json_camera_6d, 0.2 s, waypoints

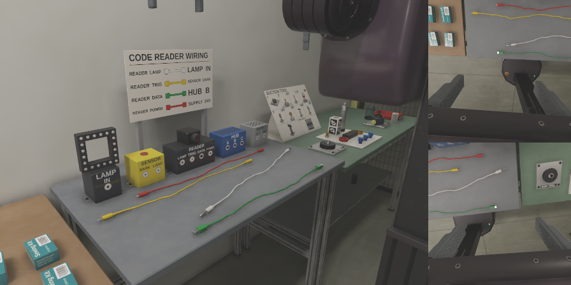R 390 -372 1128, 0 95 32, 76 -21 62, 110. L -80 -300 630, 0 95 32, 76 -21 62, 110. Base. Camera 476, 0 -95 -32
{"right": {"position": [0.390, -0.372, 1.128], "rotation": [-0.651, -0.246, 0.719, 0.759, -0.210, 0.616], "gripper": 0.110}, "left": {"position": [-0.080, -0.300, 0.630], "rotation": [-0.651, -0.247, 0.718, 0.759, -0.210, 0.616], "gripper": 0.110}, "base": [0.000, 0.000, 0.000]}

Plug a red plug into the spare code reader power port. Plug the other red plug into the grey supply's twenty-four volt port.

{"right": {"position": [0.389, -0.372, 1.128], "rotation": [-0.651, -0.247, 0.718, 0.759, -0.208, 0.616], "gripper": 0.110}, "left": {"position": [-0.081, -0.300, 0.631], "rotation": [-0.651, -0.248, 0.718, 0.759, -0.209, 0.616], "gripper": 0.110}, "base": [0.039, 0.036, 0.035]}
